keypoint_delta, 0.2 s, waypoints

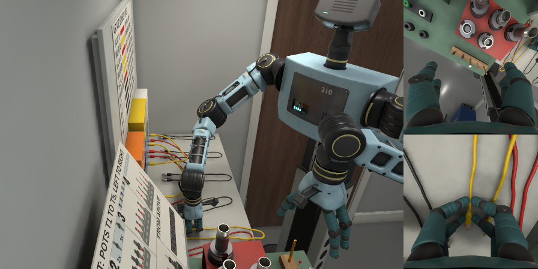R 9 833 775, 3 100 1, 24 1 -97, 1, tips 19 -9 130, 19 8 130, -19 8 129, -19 -17 129. L 257 472 458, 0 100 0, -60 0 80, 112, tips 19 66 131, 19 -66 131, -19 -66 131, -19 66 131. Base. Camera 1646, 3 49 87, 100 -5 0

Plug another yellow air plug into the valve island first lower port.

R499489500503500494501500503t500511495i500484492m500486493r500517494 L500500500500500500500500500 B500500500
